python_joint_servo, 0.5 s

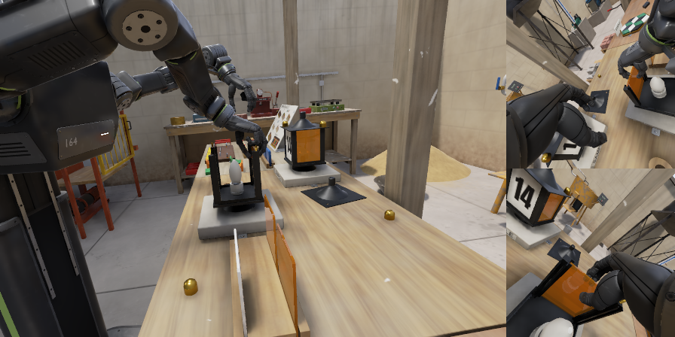R joints 110 -1 -116 101 56 -68 109, 498 115 187, 16 3 -99, 98 12 16, 18, tips 12 24 104, 20 55 106, 6 55 105, -9 34 55, -18 33 50. L joints 130 78 -115 121 93 -63 18, 462 281 302, 0 0 -100, -90 44 0, 48, tips 13 -9 105, 20 -69 105, 5 -69 105, -8 -34 55, -18 -33 50. Torso joints 694. Base. Camera 529 -568 339, -5 96 -28, 100 3 -8
right.servo_j([1.919, -0.020, -2.019, 1.766, 0.973, -1.190, 1.906])
right.gripper.move(0.018)
right.move_thumb(0.012, 0.024, 0.104)
right.move_index(0.020, 0.055, 0.106)
right.move_middle(0.006, 0.055, 0.105)
right.move_ring(-0.009, 0.034, 0.055)
right.move_little(-0.018, 0.033, 0.050)
left.servo_j([2.277, 1.360, -2.014, 2.115, 1.623, -1.097, 0.323])
left.gripper.move(0.048)
left.move_thumb(0.013, -0.009, 0.105)
left.move_index(0.020, -0.069, 0.105)
left.move_middle(0.005, -0.069, 0.105)
left.move_ring(-0.008, -0.034, 0.055)
left.move_little(-0.018, -0.033, 0.050)
torso.move(0.694)
base.move(0.000, 0.000, 0.000)

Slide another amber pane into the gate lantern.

right.servo_j([2.054, 0.156, -1.955, 1.883, 1.089, -1.188, 1.784])
right.gripper.move(0.020)
right.move_thumb(0.012, 0.023, 0.104)
right.move_index(0.020, 0.056, 0.106)
right.move_middle(0.006, 0.056, 0.105)
right.move_ring(-0.009, 0.034, 0.056)
right.move_little(-0.017, 0.033, 0.049)
left.servo_j([2.276, 1.357, -2.015, 2.115, 1.621, -1.096, 0.326])
left.move_index(0.020, -0.070, 0.105)
left.move_little(-0.017, -0.033, 0.050)
